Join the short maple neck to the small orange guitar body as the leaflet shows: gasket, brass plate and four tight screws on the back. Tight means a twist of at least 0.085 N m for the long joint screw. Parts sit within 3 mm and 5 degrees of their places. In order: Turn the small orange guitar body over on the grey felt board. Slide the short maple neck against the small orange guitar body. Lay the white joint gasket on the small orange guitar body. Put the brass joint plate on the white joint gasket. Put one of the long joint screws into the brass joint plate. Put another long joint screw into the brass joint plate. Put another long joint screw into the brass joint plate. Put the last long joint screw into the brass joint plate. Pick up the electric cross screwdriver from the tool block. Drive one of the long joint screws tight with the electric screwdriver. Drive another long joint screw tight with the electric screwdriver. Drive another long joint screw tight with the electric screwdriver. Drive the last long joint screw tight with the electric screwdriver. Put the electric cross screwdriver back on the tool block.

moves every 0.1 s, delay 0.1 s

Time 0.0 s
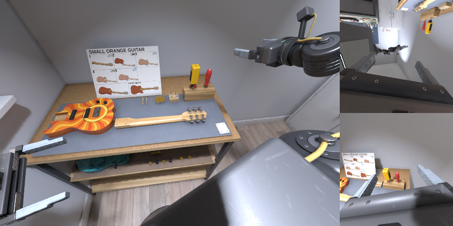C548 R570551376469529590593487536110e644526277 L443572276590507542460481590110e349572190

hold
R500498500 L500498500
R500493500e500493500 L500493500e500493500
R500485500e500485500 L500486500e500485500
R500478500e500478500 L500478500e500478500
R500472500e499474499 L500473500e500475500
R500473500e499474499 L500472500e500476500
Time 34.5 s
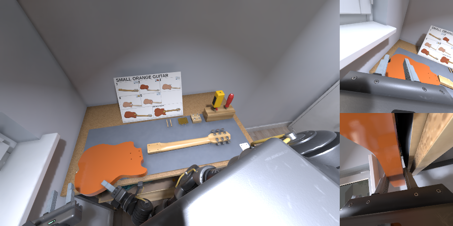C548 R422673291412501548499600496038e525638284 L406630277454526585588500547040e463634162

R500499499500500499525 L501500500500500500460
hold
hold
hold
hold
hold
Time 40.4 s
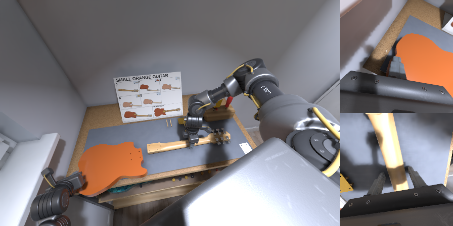C548 R527681350500600500518500402063e573570356 L391663300469571563590500544000e433644194

hold
R500500500
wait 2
R500500500500500500460
R500500500500500500460
R500500500500500500460
R500500500500500500460
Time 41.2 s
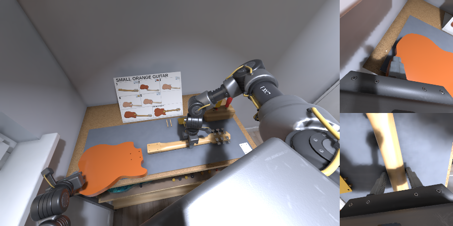C548 R527682349500600500518500402046e573570356 L391663300469571563590500544000e433644194

R500499500500500500490
R500499500500500500490
R500499500500500500490 L500501500
R499498500 L500504501
R498496500500499500500 L500507501
R496494499500497500500 L500510501
R493494498500495500500 L501512501
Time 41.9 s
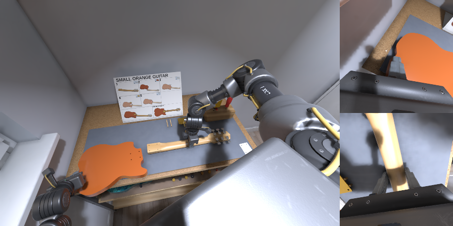C548 R527681349500600500519500402045e572570356 L390664300469571563590500544000e433644194

R492496497500493500500 L501511500
R492497497500494500500 L500509499
R493500498500495500500 L499509499
R495502499500497500500 L499510499
R497503500 L499512498
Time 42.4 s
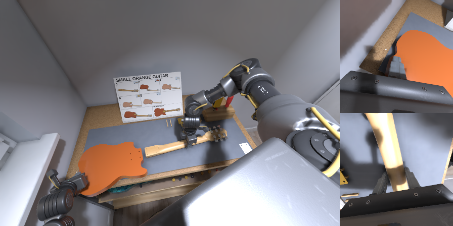C548 R523680349500600500529500404045e568570357 L390668301469570564590500544000e433644194

L499513498
L499514498
R499499500
hold
hold
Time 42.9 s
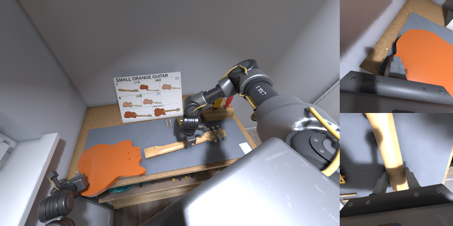C548 R523681349500600500529500404045e568571357 L390670300468569565590500544000e433644193

R499499501500499500500
hold
hold
hold
hold
hold
